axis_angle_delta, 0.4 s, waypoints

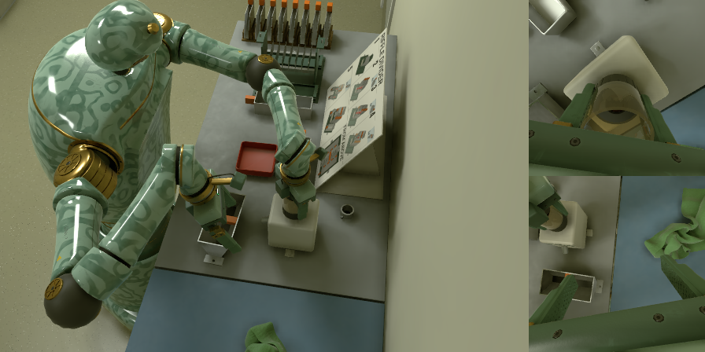R 421 -267 291, 40 6 -91, 30 -95 7, 110. L 531 -89 133, 2 2 -100, 63 -77 0, 57. Base. Camera 616 -855 1238, -13 60 -79, 98 18 -2

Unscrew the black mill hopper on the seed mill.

right position: 0.0 -0.1 0.0
left position: 0.0 -0.2 -0.1; rotation: -0.03 -0.02 1.00 56.9; gripper: 5.1
base: 0.0 0.0 0.0
